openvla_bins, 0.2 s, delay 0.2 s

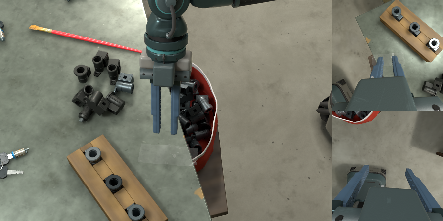R 140 -308 1196, 5 55 84, -35 -78 53, 80. L -1 27 957, -1 86 51, -99 -7 10, 18. Camera 1671, -5 -55 -84

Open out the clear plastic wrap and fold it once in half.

129 137 142 128 128 128 255 129 138 142 130 128 128 59
